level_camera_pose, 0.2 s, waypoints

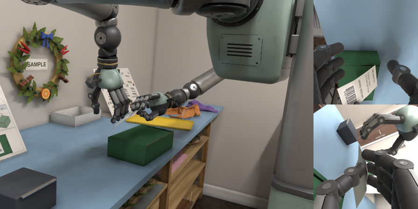R -43 203 970, -60 9 -79, -33 -93 14, 0, tips 0 -8 145, 23 3 146, 0 7 147, -23 5 146. L -140 199 863, 1 99 17, -88 -7 46, 66, tips 0 43 145, 23 -41 147, 0 -41 147, -23 -40 147. Base. Camera 391, 2 18 98, 100 -8 0
R489551492440509421467407514000t500500500i500500500m500500500r500500500 L465550466501599517412493546066t500500500i500500500m500500500r500500500 B500500500

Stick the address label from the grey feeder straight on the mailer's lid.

R495551504438507422471405514000t500504498m500496498 L464548480497599512412492546067
